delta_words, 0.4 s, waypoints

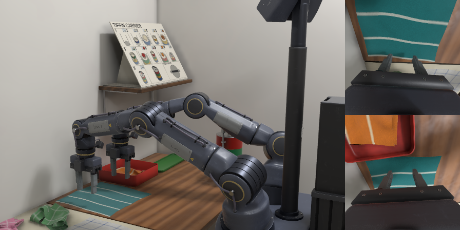R -204 559 1698, 0 100 0, 86 1 -52, 55. L -307 559 1530, 0 100 0, 85 0 -52, 56. Base. Camera 625, 0 18 98, 100 -1 0

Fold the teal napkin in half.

R right 1 down 52 near 1 tipnear 1 L down 53 near 1 cw 1 B500500500
